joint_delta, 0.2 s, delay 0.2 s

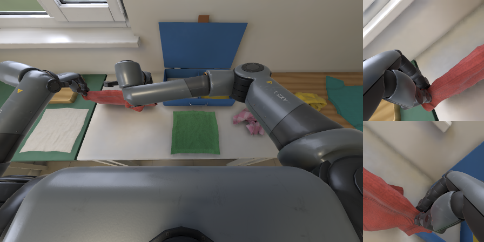R joints 75 13 -81 95 37 -89 98, 511 176 167, 0 -1 -100, 100 2 0, 0, tips 17 36 124, 24 52 125, 6 53 125, -13 47 121. L joints -13 64 11 116 55 -64 18, 504 465 168, 0 0 -100, -100 -1 0, 0, tips 16 -39 124, 24 -53 126, 6 -52 125, -13 -48 121. Torso joints 670. Base. Head 0 63. Camera 113 0 625, 45 0 -89, 0 -100 0

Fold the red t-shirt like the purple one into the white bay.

R503501484508478500518499t504533485i498480491m500489495r500500500 L482485510509483523497500t505465483i498522490m500511495r500499500 B500500500
